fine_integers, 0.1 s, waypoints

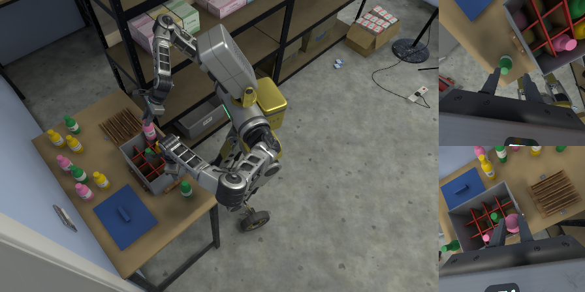R 429 -141 236, 53 3 -85, 7 -100 0, 25. L 380 120 190, 0 0 -100, -48 -88 0, 47. Base. Camera 423 713 1295, -19 -49 -85, -92 38 -2
42880,-14116,23559,-30031,-1000,-8630,2487,38046,11973,18963,30400,-7840,-23,4715,0,0,0

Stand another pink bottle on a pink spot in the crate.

42779,-14125,21529,-30035,-934,-8592,2095,38038,11983,18956,30385,-7808,61,4715,-19,-3,-2
